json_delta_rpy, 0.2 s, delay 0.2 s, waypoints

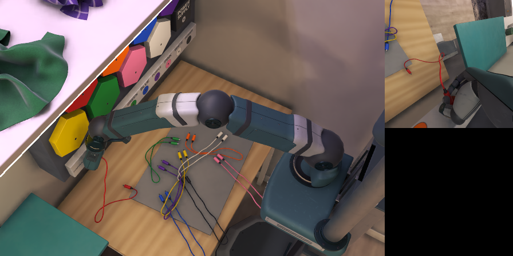R 713 259 300, 46 -45 -76, -6 84 -53, 2, tips 19 33 107, 19 54 109, 7 46 63. Base. Camera 95 681 1493, 27 -48 -83, -86 -51 1

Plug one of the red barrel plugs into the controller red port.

{"arm": {"position": {"x": 8.3, "y": 0.0, "z": 0.9}, "rotation": {"roll": -0.7, "pitch": 0.2, "yaw": 1.0}, "grip": 0.00, "thumb": {"thumb_x": -1.2, "thumb_y": 17.6, "thumb_z": -9.7}, "index": {"index_x": 5.0, "index_y": -20.5, "index_z": -17.7}, "middle": {"middle_x": 0.0, "middle_y": 0.0, "middle_z": 0.1}}, "base": {"forward": -0.2, "left": 0.0, "turn_left": 0.0}}
